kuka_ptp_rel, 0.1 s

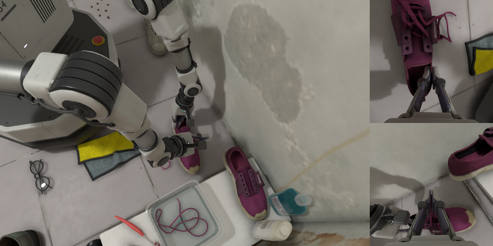R joints 104 -8 90 131 -48 43, 665 -59 182, 55 62 -55, 47 -78 -41, 2. L joints 96 -20 75 52 -30 -88, 538 6 63, -11 -35 -93, -85 -45 27, 4. Torso joints 30. Camera 648 -360 947, -8 40 -91, 95 32 5

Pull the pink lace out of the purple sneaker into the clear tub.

R: PTP_REL {A1 0.21, A2 -0.01, A3 -0.16, A4 -0.25, A5 0.22, A6 0.39}
R: GRIP(0.0)
L: GRIP(0.4)
